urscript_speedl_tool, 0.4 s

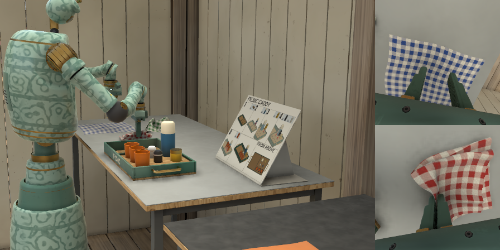R -234 517 2464, 1 100 1, -30 0 95, 3. L -400 435 2705, -1 100 -1, -92 -1 -38, 39. Base. Camera 556, 0 19 98, 100 0 0

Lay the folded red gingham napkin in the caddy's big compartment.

speedl(in_tool([0.007, 0.037, -0.107, 0.00, 0.00, 0.00]), a=5) # right
rq_move(254) # right
speedl(in_tool([0.000, 0.000, 0.000, 0.00, 0.00, 0.00]), a=5) # left
rq_move(164) # left
set_base([0.000, 0.000, 0.000])
